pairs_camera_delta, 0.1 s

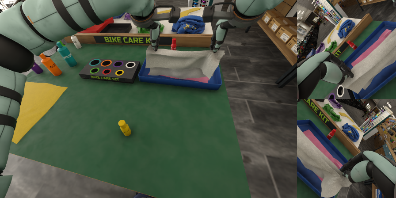R 206 -151 358, 8 61 79, 22 -78 58, 0, tips 10 44 101, 19 44 105, 3 52 103. L 22 -174 395, 8 61 79, -21 78 -59, 0, tips 11 -46 99, 17 -35 101, 3 -52 106. Base. Camera 359, -9 -61 -79

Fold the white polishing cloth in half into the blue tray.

R: position x=+3 y=+0 z=+14 rotation rx=+0.2 ry=+0.0 rz=-0.1 thumb thumb_x=+7 thumb_y=+24 thumb_z=-16 index index_x=-3 index_y=-22 index_z=-13 middle middle_x=+1 middle_y=-7 middle_z=-3 | L: position x=+2 y=+0 z=+14 rotation rx=+0.1 ry=+0.0 rz=+0.0 thumb thumb_x=+6 thumb_y=-20 thumb_z=-13 index index_x=-1 index_y=+13 index_z=-8 middle middle_x=+1 middle_y=+13 middle_z=-6 | base forward=+0 left=+0 turn_left=+0.0
